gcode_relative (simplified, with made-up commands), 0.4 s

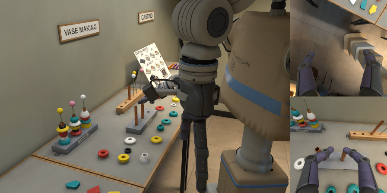R 400 -428 142, 75 -34 -57, -41 -91 1, 24, tips 0 -21 146, 0 20 146. L 323 369 370, 0 0 -100, 0 -100 0, 126, tips 0 75 146, 0 -74 147. Base. Camera 418 744 640, -3 -93 -38, -100 3 -1

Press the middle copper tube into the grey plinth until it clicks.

T1 G91 G1 X-0.2 Y0.5 Z-10.8 A0.0 B0.0 C0.0 S24.9
T2 G91 G1 X-1.1 Y0.3 Z0.2
